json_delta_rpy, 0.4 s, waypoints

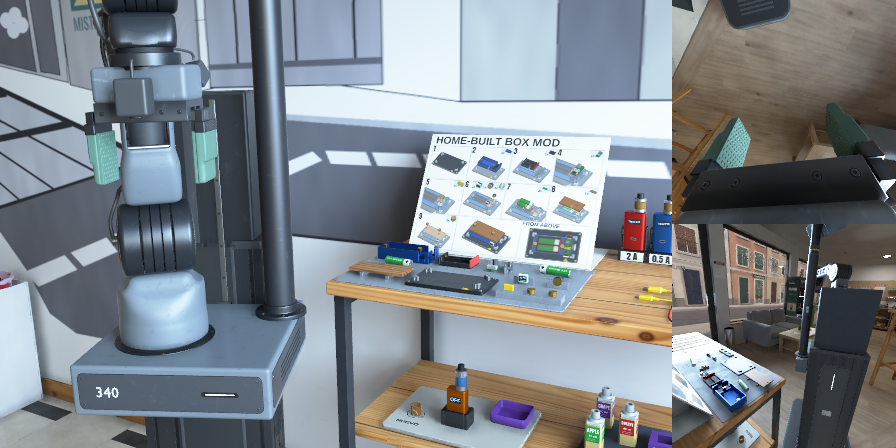R 404 143 1186, 0 0 -100, 0 100 0, 94. Base. Camera 1096 414 1281, -97 -12 -21, -12 99 -3

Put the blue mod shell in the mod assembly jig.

{"arm": {"position": {"x": -0.9, "y": 0.5, "z": 1.0}, "rotation": {"roll": 0.0, "pitch": -0.1, "yaw": 0.0}}, "base": {"forward": 3.2, "left": 0.0, "turn_left": 1.5}}
